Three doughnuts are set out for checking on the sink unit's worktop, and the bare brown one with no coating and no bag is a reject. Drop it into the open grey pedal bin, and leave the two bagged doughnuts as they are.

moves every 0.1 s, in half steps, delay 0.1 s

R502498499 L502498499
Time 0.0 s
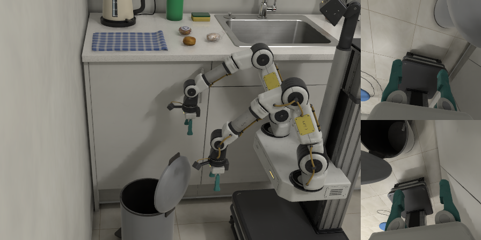C531 R519742641500600500488500599072e588652644 L544757566500600500488500599072e601652560

R500494500 L502496499
R500486500e500488500 L500486500e498488501
R502474499e498474501 L500474500e498474501
R502460499e498460501 L500460500e498460501
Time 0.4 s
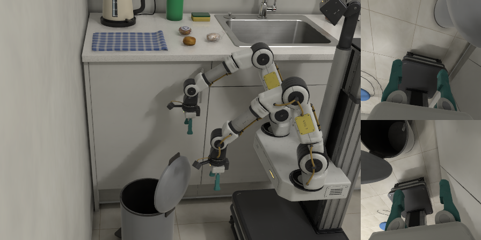C531 R519741641500600500488500599072e588652644 L544755566500600500488500599072e601651560

R502452499e500456500 L502452499e502456499
R500442500e504454499 L502442499e508452498
R500444500e502454499 L502446499e506454498
R502450499e500456500 L502452499e500456500
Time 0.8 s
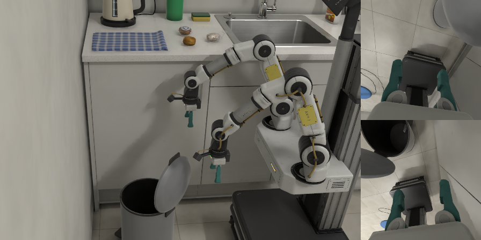C531 R519730641500600500488500599072e589643644 L544745566500600500488500599072e602642559

R502456499e498456501 L500456500e498456501
R502456499e498456501 L500454500e498456501
R502454499e500456500 L502454499e500456500
R502456501e498456501 L502456499e498456501
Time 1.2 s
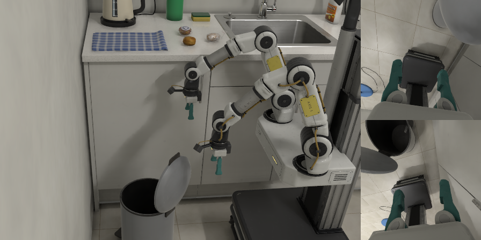C531 R519721641500600500488500599072e589634644 L544736566500600500488500599072e602633559

R502456501e498456501 L502456499e498456501
R502456499e498456501 L500456500e498456501
R502452499e500456500 L500452500e500456500
R500452500e499456498 L502454499e500456500
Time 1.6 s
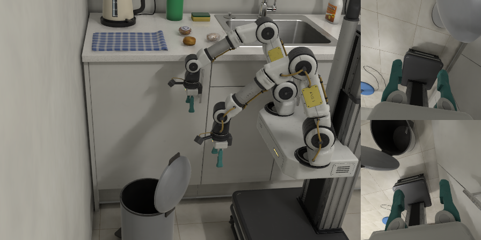C531 R519713641500600500488500599072e589625644 L544727566500600500488500599072e602624559

R500454500e498456499 L502456499e498456501
R502456499e498456501 L502456499e498456501
R502454499e500456500 L500454500e498456501
R502458499e498456501 L502458501e496456501
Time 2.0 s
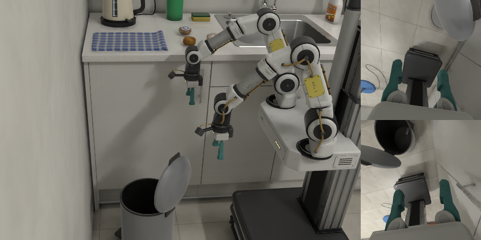C531 R519704641500600500488500599072e589616644 L544718566500600500488500599072e602615559

R502470499e494460500 L502470499e490462501
R502484499e494476500 L502484499e492476500
hold
hold
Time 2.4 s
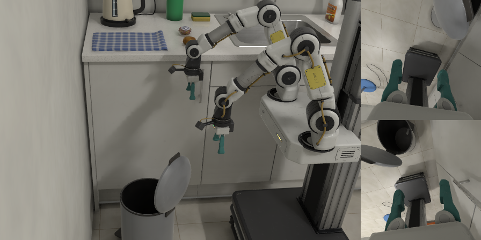C531 R519699641500600500488500599072e588608644 L544713566500600500488500599072e601608560

hold
hold
hold
R499474496500504508500
R498450492498510517500
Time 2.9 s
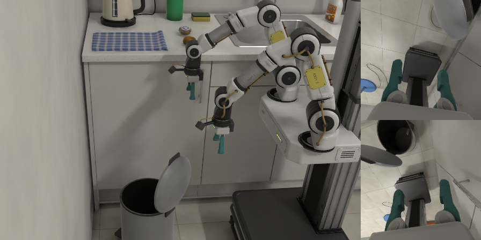C531 R519699641500600500488500599072e588609644 L544713566500600500488500599072e601608560

R497424490497514526500
R497410490498516530500
R495400495498518532500
R495398504499520534500
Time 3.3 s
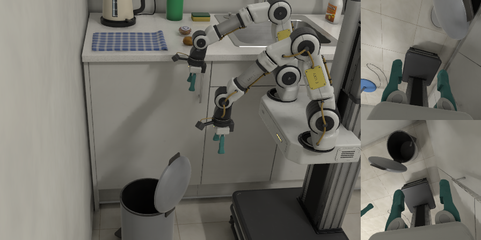C531 R518685640484599500496500600072e600604643 L544713566500600500488500599072e601608560

R498400515501520533500
R501404525503518532500
R503408541503518534500
R504414553505520532500
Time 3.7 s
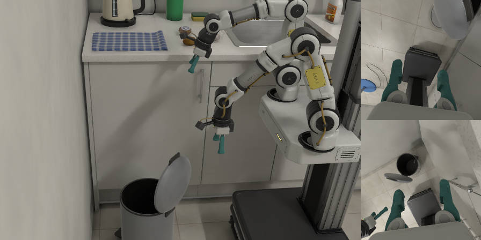C531 R518666642462593504510500600072e614602643 L544713566500600500488500599072e601608560

R507424571505520528500
R509436580504520522500
R512450596504522514500
R516462603502522506500
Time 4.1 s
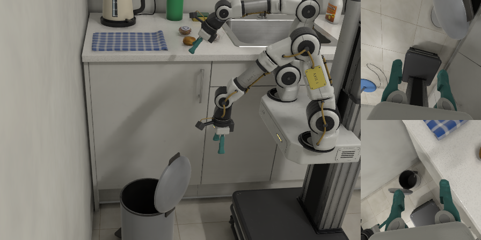C531 R519650656446583513523500597072e625602643 L544713566500600500488500599072e601608560

R517474609500522500500
R518484611500522500500
R517492607502522499500
R516498597502520499500
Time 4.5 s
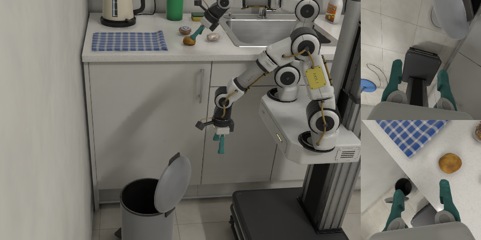C531 R522644677447582521538501593072e625602644 L544713566500600500488500599072e601608560

R515500579502516499500
R512502559502512499500
R507500533
hold
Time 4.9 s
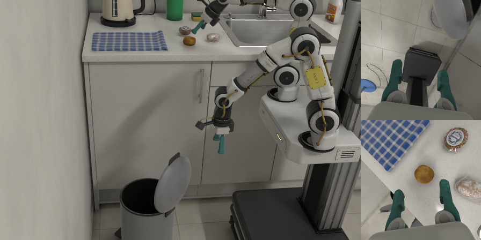C531 R525645694450582527548500588072e622602645 L544713566500600500488500599072e601608560

hold
hold
hold
hold
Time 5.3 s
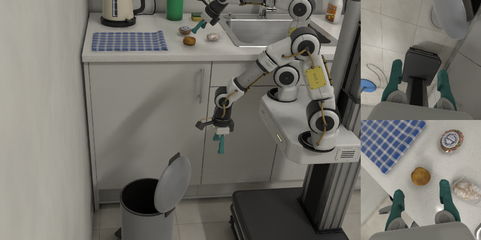C531 R525645696450582528549500587072e621602645 L544713566500600500488500599072e601608560

R503496497
hold
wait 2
R495514504498500499500
R486532508496500495500
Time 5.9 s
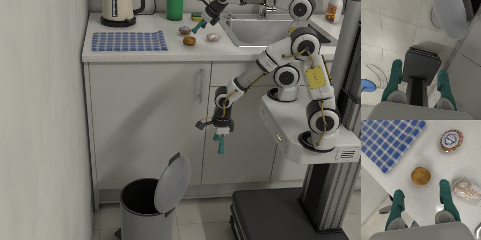C531 R525644695450582528549500587072e622602645 L544713566500600500488500599072e601608560

R476550513494500491500
R471556516494500491500
R473554516496500493500
R478542512
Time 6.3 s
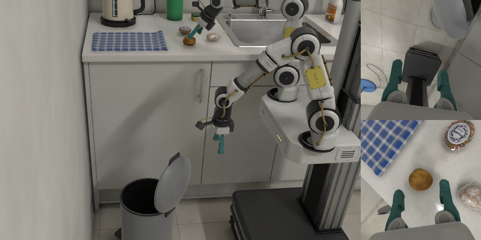C531 R521654698454586525549501587072e613602647 L544713566500600500488500599072e601608560

R488528508
R493516506
R499506502 L502498499
R500500500
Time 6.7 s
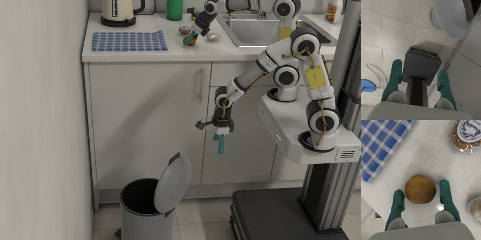C531 R517661700456586524549500587072e607603649 L544713566500600500488500599072e601608560

hold
hold
R502498499500500500474
hold
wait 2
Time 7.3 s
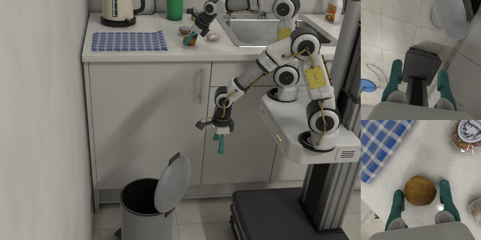C531 R517661700456586524549500587071e607603649 L544713566500600500488500599072e601608560

hold
hold
R503492495501500502500
R503478489501500504500
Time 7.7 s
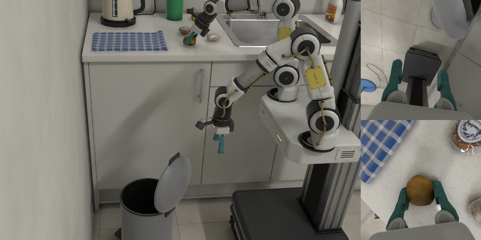C531 R517661700456586524549500587046e607603649 L544713566500600500488500599072e601608560

R503460481505500509500
R503442474508500512500
R505438472508500514500
R503442474508500512500
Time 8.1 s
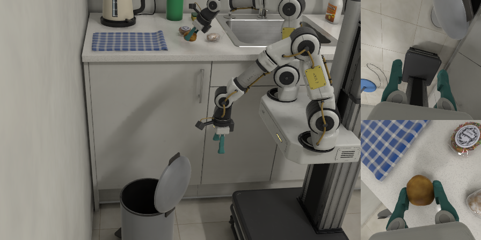C531 R517653696450582527549500587046e612602647 L544713566500600500488500599072e601608560

R504460482506500509500
R501480489
hold
R502498499
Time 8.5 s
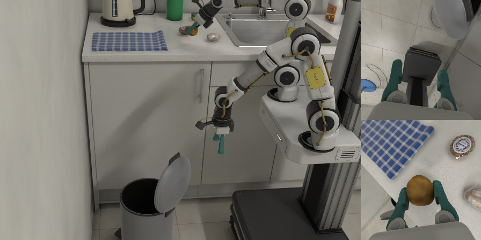C531 R517646693446579530549500587046e617602646 L544713566500600500488500599072e601608560

hold
hold
hold
R493500473500492500500
R481502445500482500500
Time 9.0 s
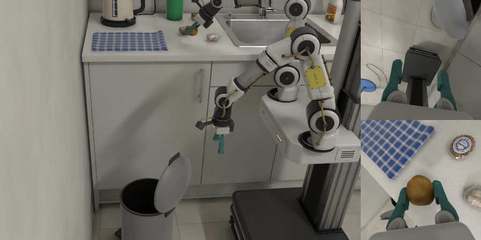C531 R517646693446579530549500587046e617602646 L544713566500600500488500599072e601608560

R471504415500472500500
R466506399500466500500
R464508390498464501500
R463508386498462501500
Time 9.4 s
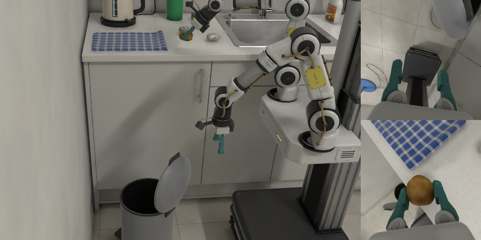C531 R511648676442579519530500595046e617602645 L544713566500600500488500599072e601608560

R463512388499462498500
R463518388499462496500
R464530392499462496500
R465542395499462496500
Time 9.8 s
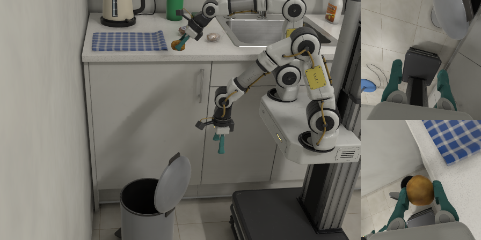C531 R503651654441580503505500600046e612602645 L544713566500600500488500599072e601608560

R467556401499462496500
R469568409500462494500
R472578421501462496500
R475586430501462496500
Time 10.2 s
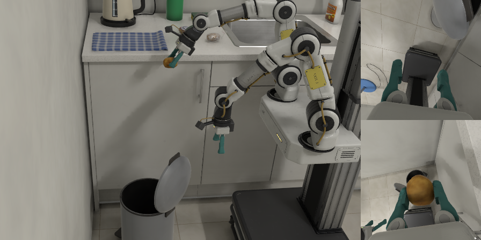C531 R495663634445583488479500598046e602604643 L544713566500600500488500599072e601608560

R479594439501462496500
R481600447501462496500
R484602455501462496500
R484606457501462496500
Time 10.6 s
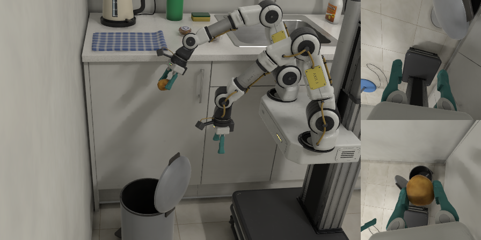C531 R490683622453585476454500589046e589608642 L544713566500600500488500599072e601608560

R485606459503462497500
R485606459503464497500
R485606461503470497500
R486608464503478497500
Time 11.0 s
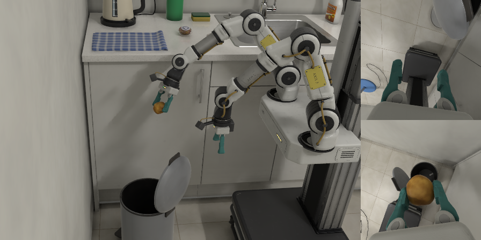C531 R487705613464587467433500574046e574618643 L544713566500600500488500599072e601608560

R488608470502486499500
R488612472502494499500
R490612478
R491612482
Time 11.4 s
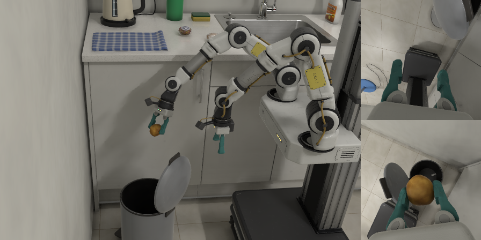C531 R484727607469588465427501568046e562631642 L544713566500600500488500599072e601608560

R494614487
R495616491
R498616494
R499614496
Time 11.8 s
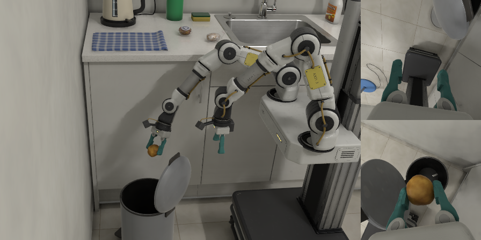C531 R482750604469588465427500568046e553648640 L544713566500600500488500599072e601608560

R500614500
R501614502
R501610504
R501600502
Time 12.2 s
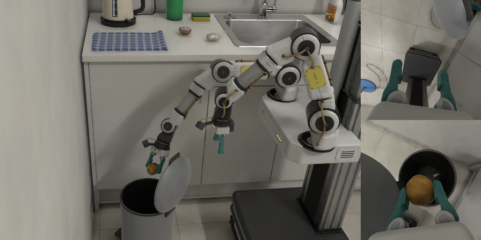C531 R482774604469588465427501568046e550668640 L544713566500600500488500599072e601608560

R502578501
R503558503
R501532504
hold
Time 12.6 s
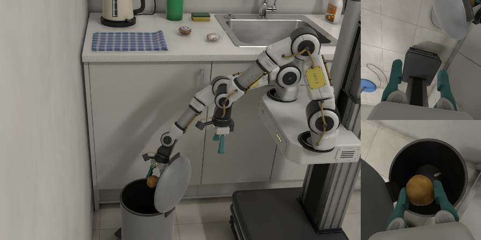C531 R482789604468588465427501568046e552686638 L544713566500600500488500599072e601608560

hold
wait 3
R501498502
hold
R501498502
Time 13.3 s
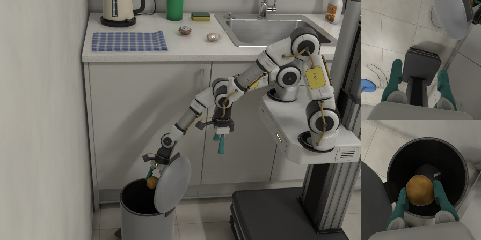C531 R482790604468588466427500568046e552689638 L544713566500600500488500599072e601608560

hold
hold
R500498500500500500526
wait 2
R502496499
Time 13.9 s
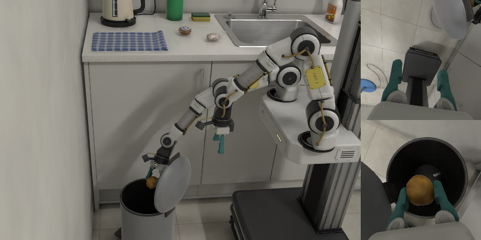C531 R482790604468588466427500568051e552689638 L544713566500600500488500599072e601608560

hold
hold
R504490501503500497500
R509474502508500492500
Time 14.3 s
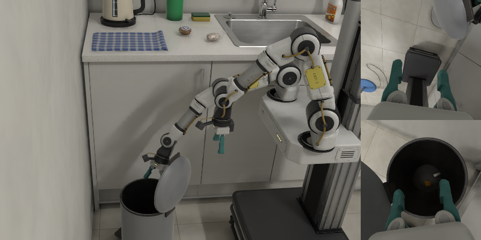C531 R482789604468588466427500568072e552689638 L544713566500600500488500599072e601608560

R514452505517500485500
R519436507523500479500
R519428509527500476500
R519428509527502476500
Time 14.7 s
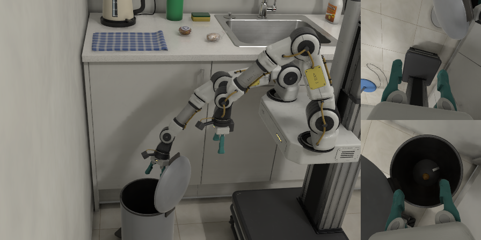C531 R484782605476594474427500568072e551678633 L544713566500600500488500599072e601608560

R517438508525500479500
R514450506520500482500
R509468504513500488500
R507484502
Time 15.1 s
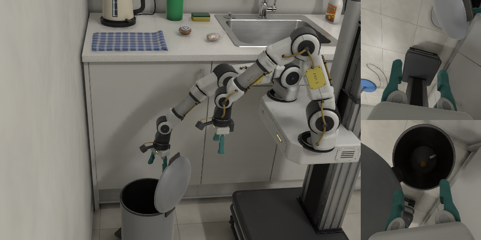C531 R487769606490599490427500568072e552668625 L544713566500600500488500599072e601608560

hold
hold
hold
hold
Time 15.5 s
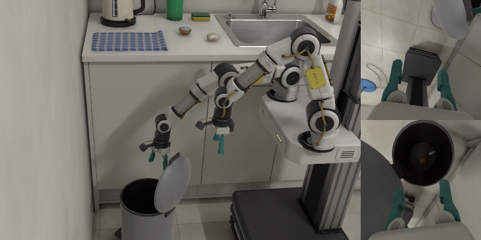C531 R488768607492599492427500568072e552668624 L544713566500600500488500599072e601608560

hold
hold
hold
hold
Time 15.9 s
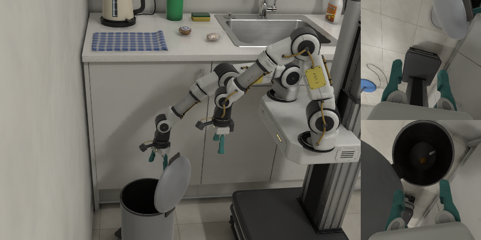C531 R488768607492599492427500568072e552668624 L544713566500600500488500599072e601608560

hold
hold
hold
hold
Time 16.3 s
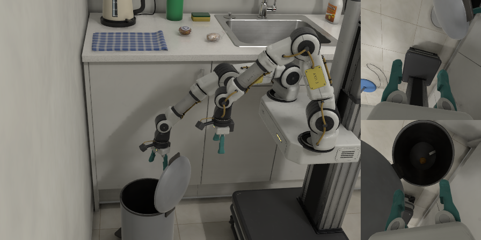C531 R488768607492599492427500568072e552668624 L544713566500600500488500599072e601608560

done
